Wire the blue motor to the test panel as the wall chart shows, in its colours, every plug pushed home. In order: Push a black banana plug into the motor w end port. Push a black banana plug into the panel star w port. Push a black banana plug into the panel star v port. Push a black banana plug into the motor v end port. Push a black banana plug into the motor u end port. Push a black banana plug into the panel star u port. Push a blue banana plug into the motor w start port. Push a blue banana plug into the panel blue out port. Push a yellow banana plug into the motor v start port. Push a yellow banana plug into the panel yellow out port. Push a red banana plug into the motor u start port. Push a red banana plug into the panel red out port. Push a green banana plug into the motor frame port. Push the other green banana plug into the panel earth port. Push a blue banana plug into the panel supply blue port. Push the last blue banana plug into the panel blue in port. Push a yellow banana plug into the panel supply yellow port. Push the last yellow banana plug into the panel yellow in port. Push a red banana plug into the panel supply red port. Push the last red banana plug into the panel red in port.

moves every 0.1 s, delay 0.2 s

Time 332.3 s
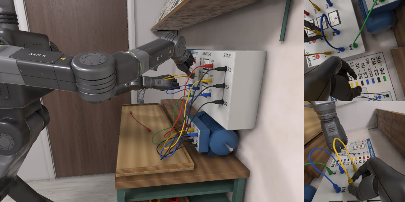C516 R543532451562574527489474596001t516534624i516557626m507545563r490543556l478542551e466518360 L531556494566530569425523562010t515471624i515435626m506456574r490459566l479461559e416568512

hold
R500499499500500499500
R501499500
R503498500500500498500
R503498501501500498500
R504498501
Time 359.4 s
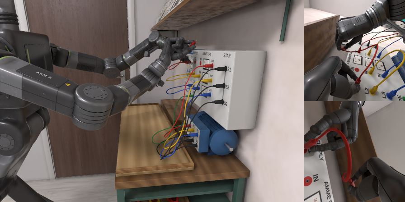C516 R540500441594470484485420558002t515534624i516556626m506545562r490543556l478542551e461539363 L541518470570568477488542590001t513465625i516442627m507456567r490458559l478460554e441529518

L505498499
L505499499
L504499500t500491497i502509497
L503499500t499490497i502510497r500500499
L502499500t499489496i502511496m500500499l501499499
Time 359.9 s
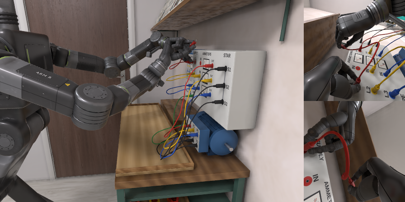C516 R539500441594470484485420558002t515534624i516556626m506545562r490543556l478542551e461539363 L544518470570567477489542590001t514465625i516443627m507456567r490458559l478460554e443528516

Lt500488496i501512496m500500498r500499498
Lt500487496i501513496m500500497l500499498
Lt501486496i502514495r499499498
Lm500499498
Lt500493498i501507498m500499500
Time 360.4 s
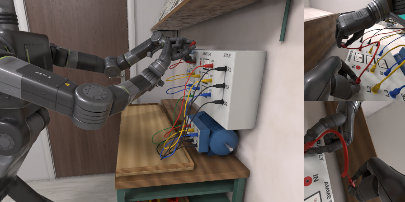C516 R540500441594470484485420558002t515534624i516556626m506545562r490543556l478542551e461539363 L544518470570567477489542590001t513465625i516443626m507456564r490457557l478459552e443528516

L499499500t500499500i500499500m500500501r501500501l501500501
L498500499t500501500i500498500
L496502498t500501500i500498500
L494503498t500502500i499498500
Lt500503500i499498500
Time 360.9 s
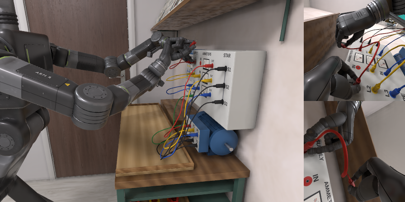C516 R540500441594470484485420558002t515534624i516556626m506545562r490543556l478542551e461539363 L544518470571567477489542590003t513467625i516441626m507455564r491457558l479458552e442529516

Lt501505499i499494499m500501503r499501502l500501502
Lt502502499i500496499m500501504l499500503
Lt502493500i501508500m499501509r500502508l500502507
Lt501495500i501506500
Lt501495500i501508499
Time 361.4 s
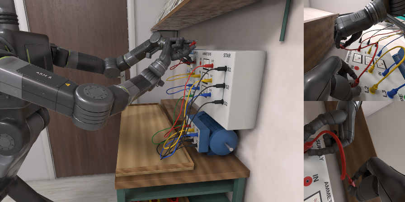C516 R540500441594470484485420558002t515534624i516556626m506545562r490543556l478542551e461539363 L543519470571567477489542590009t514471624i515436626m507456568r490458560l478459555e442530517

Li501509498
Lt502483495i503520493m500500499r500500499l500500499
Lt504468486i506532484m501500497r500500497l501500497
Lt506459478i509540476
Lm500500497r500500497l501500497
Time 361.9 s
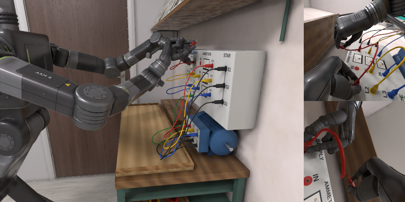C516 R540500441594470484485420558002t515534624i516556626m506545562r490543556l478542551e461539363 L543519469571567477489542590001t515467625i516445627m506457573r490459565l479461559e442530517

L500499500t506462480m500500497r500500497
L504499501m500500497l500500498
L507499503m500500497r499500497l500500498
L509499505
L511500507i509541475m500500497r500499497l500499498
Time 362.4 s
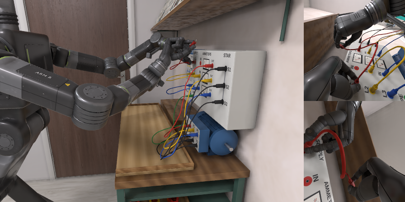C516 R539500441594470484485420558002t515534624i516556626m506545562r490543556l478542551e461539363 L544519470570567477489542590000t515464624i516444627m506457568r491460561l479461555e443529516

L513500507
L512500507t504465481m500500497r500499498l500499498
L510500506
L507500504
L502500500m500499499r500499499l500499499
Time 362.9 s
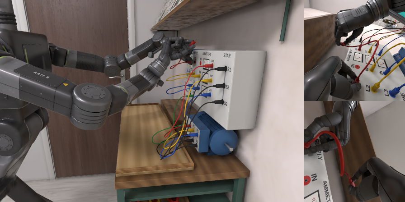C516 R539499440594470484484420558002t515534624i516556626m506545562r490543556l478542551e461539364 L546519470570568476490542590000t517463624i516443627m506456564r490459557l479459552e444527513

L499500499
hold
hold
hold
R497498498499500502500 Lt503473487i506533483
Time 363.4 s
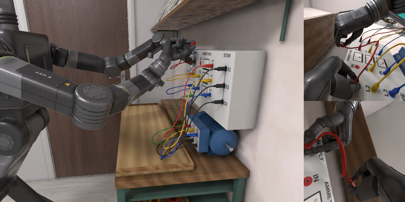C516 R540500441594470484485420558002t515534624i516556626m506545562r490543556l478542551e461539364 L545519470570567477489542590000t516463623i516443627m506456563r490458556l478458551e443528515

R496498498498499506500 L500498500t501490497i502512496
R493498498496498511500 L499498501t500501500i500499500
R490497498495498515500 L497496501i500499500
R486497499494498518500e500494484 L492492502t500501500i500499500
R484498499495498519500e502489487 L487488503t500502500i500499500
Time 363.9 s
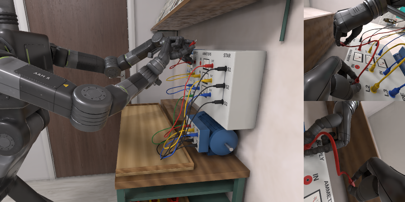C516 R538500441597480486492421561002t515534624i516556626m506545562r490543556l478542551e461539359 L545519470570567477489542590002t516465624i516441627m506456563r490458556l478458551e443528515

R482499500495499519500e504486492 L482488503t500505500i499495499m500500502r500501501l500501501
R483501501496500520500e505485496 L479490502t499507500i498493498m500502504r500503503
R484504503496500520500 L476494502502497499500t499504500i499495498m500501507r500501506l501502505
R487506503496499520500 L474497503504493498500t499501500i499498499m500500504r500501505l501501504e482508523
R488508504497498521500 L471504505506489496500m500500502e476510528
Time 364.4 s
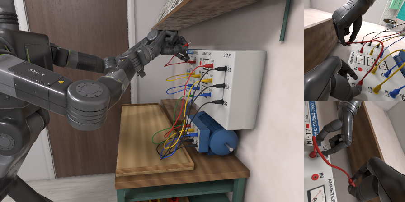C516 R531501441599511489516428568002t515534624i516556626m506545562r490543556l478542551e462533355 L538514472571567478488542590010t516471624i515436626m506457566r490460558l478459552e439530522

R490509505498497521500 L471509507507486494500i500501500m500500502r500500502l500500502
R493509506498495519500 L474515510507484493500r500500502
R497511506499493518500 L478518513507483493500m500500502r500500502l500500502
R501511505499490517500 L484522515508483493500i500501500m500500502r500500502l500500502
R503512505499487515500 L489524516508483493500m500500502
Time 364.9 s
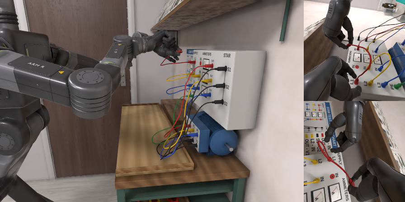C516 R526507444590543492534441573002t515534624i516556626m506545562r490543556l478542551e464527356 L525519477579562502471534590010t515471624i515435625m507457571r490460564l478461557e425537534

R506510504499485511500 L494525516508483494500m500500502l500500501
R507511504500483508500 L498525516509483493500m500499502r500500501l501500501
R509510503499481506500 L504525516509483493500
R511509502499480504500 L508525515509483493500
R513506502498479502500 L513523512508482493500
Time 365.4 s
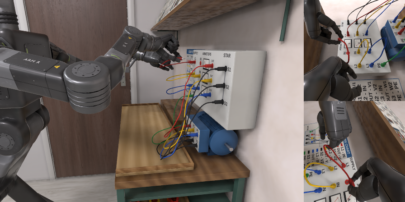C516 R529515448579561512527450582002t515534624i516556626m506545562r490543556l478542551e464523350 L522531486580550533450526582010t515471624i515435625m507457574r490460566l479461559e418547534

R514506502497480502500 L516520509508482493500
R515502500497482502500 L516515506508484494500
R514500499497484503500e503484506 L514510503507486494500
R512499500497487503500e504495513 L509505501506489496500
R509499502497489504500t500511497 L505502500504493497500
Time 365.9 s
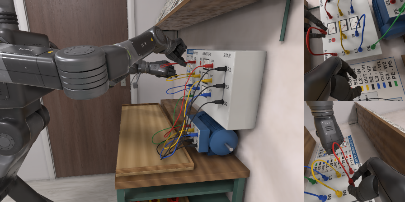C516 R536518450569565533500455589002t515534624i516556626m506545562r490543556l478542551e465511347 L529541493571535561430523568010t515471624i515435625m507456574r490460566l479461559e420558521

R509498502498492502500 L502500500502496498500
R510498502499496501500
R509499502
R508499501
R504500500
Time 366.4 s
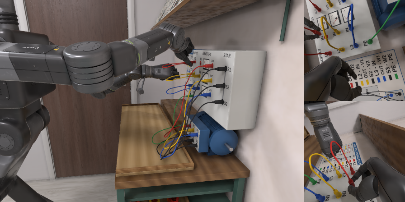C516 R541518451561569539490458590002t515533624i516556626m506545562r490543556l478542551e466512355 L531542494566530569425523562010t515471624i515435625m507456574r490460566l479461559e422560517

hold
hold
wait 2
L499498500
R498498500 L499498501
hold
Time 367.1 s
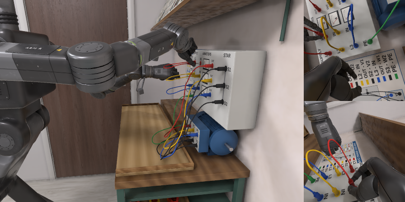C516 R543518451561569539490458590002t515533624i516556626m506545562r490543556l478542551e467512356 L531542494566530568425523562010t515471624i515435625m507456574r490460566l479461559e422560517

hold
Rt501512497
hold
hold
R500499500500499500500
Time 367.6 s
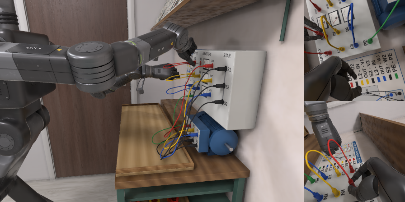C516 R543518451561569539490458590002t515534624i516556626m506545562r490543556l478542551e467512356 L531542494566530568425523562010t515471624i515435625m507456574r490460566l479461559e422560518

R501499500
R502499501500499500500
R503500502500499500500
R504500502
R505499501500499500500
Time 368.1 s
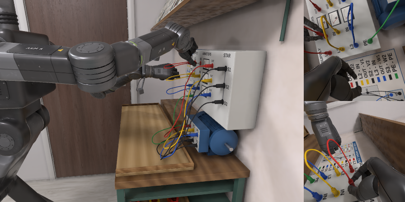C516 R544518452560569540489458590002t515534625i516556626m506545562r490543556l478542551e467513358 L531542494566530569425523562010t515471624i515435625m507456574r490460566l479461559e422560518

R505498500
R506499499
R507500499 L500499499
R507500499
hold
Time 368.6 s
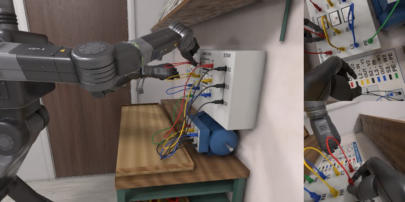C516 R546518453559569541487458590002t518534625i516556626m506545562r490543556l478542551e467513362 L530541494566530569425523562010t515471624i515435625m507456574r490460566l479461559e422560517

hold
hold
Rt496511496
hold
hold
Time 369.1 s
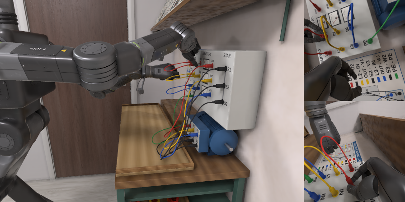C516 R547518453559569541488458590002t518534625i516556626m506545562r490543556l478542551e467513363 L531542494566530568425523562010t515471624i515435625m507456574r490460566l479461559e422560517

hold
R501499497
R499499497
R497499497
R494499498
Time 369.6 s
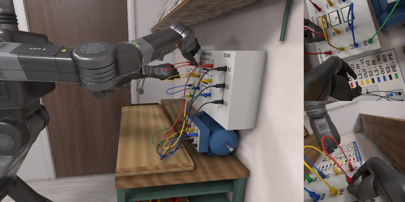C516 R547518453559569541488458590002t516534624i516556626m506545562r490543556l478542551e467513362 L531542494566530568425523562010t515471624i515435625m507456574r490460566l479461559e422560517

R493498498
R493498498
R495498498
hold
R498499500t502511497
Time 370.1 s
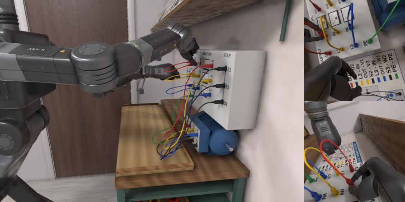C516 R545518452560569540488458590001t513534624i516556626m506545562r490543556l478542551e467513359 L531542494566530568425523562010t515471624i515435625m507456574r490460566l479461559e422560517

hold
hold
hold
R499498499500501501500
R500498499500501503500t503512497
R501498500500502505500
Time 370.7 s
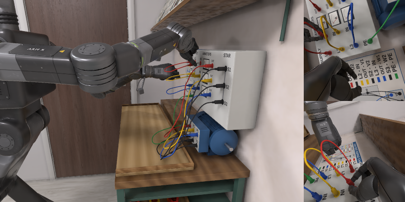C516 R545519452560569540488458590002t513534624i516556626m506545562r490543556l478542551e467513359 L531542494566530569425523562010t515471624i515435625m507456574r490460566l479461559e422560517

R502499500499502506500
R504499500
R504499499500501502500
R503499500
R502498499
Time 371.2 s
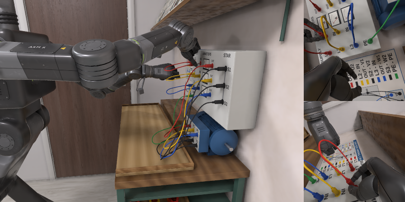C516 R546519452556574538493458591002t514534624i516556626m506545562r490543556l478542551e467511362 L531542494566530569425523562010t515471624i515435625m507456574r490460566l479461559e422560517

hold
hold
hold
hold
hold
